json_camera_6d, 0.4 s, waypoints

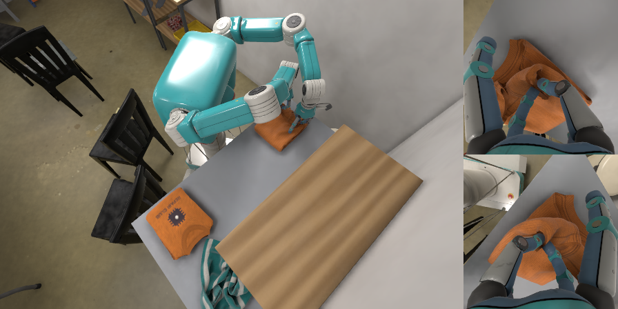R 236 -235 1059, 7 43 90, 66 66 -37, 0, tips 0 -1 122, 76 0 122, 0 12 121, -76 0 122. L 320 -151 1014, 7 43 90, 66 65 -36, 1, tips 0 3 123, 75 0 122, 0 -11 122, -76 0 122. Base. Camera 949, -7 -42 -90
{"right": {"position": [0.236, -0.235, 1.059], "rotation": [0.752, -0.615, 0.237, 0.655, 0.660, -0.367], "gripper": 0.000, "thumb": [0.000, -0.001, 0.122], "index": [0.076, 0.000, 0.122], "middle": [0.000, 0.012, 0.121], "ring": [-0.076, 0.000, 0.122]}, "left": {"position": [0.320, -0.151, 1.014], "rotation": [0.745, -0.622, 0.240, 0.663, 0.654, -0.364], "gripper": 0.001, "thumb": [0.000, 0.003, 0.123], "index": [0.075, 0.000, 0.122], "middle": [0.000, -0.011, 0.122], "ring": [-0.076, 0.000, 0.122]}, "base": [0.000, 0.000, 0.000]}

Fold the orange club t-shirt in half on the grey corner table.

{"right": {"position": [0.214, -0.231, 1.022], "rotation": [0.752, -0.615, 0.237, 0.655, 0.660, -0.367], "gripper": 0.001, "thumb": [0.000, 0.026, 0.098], "index": [0.076, 0.000, 0.122], "middle": [0.000, -0.024, 0.090], "ring": [-0.076, 0.000, 0.121]}, "left": {"position": [0.294, -0.145, 0.975], "rotation": [0.746, -0.621, 0.240, 0.662, 0.655, -0.364], "gripper": 0.000, "thumb": [0.000, -0.025, 0.098], "index": [0.075, 0.000, 0.122], "middle": [0.000, 0.025, 0.088], "ring": [-0.075, 0.000, 0.122]}, "base": [0.000, 0.000, 0.000]}
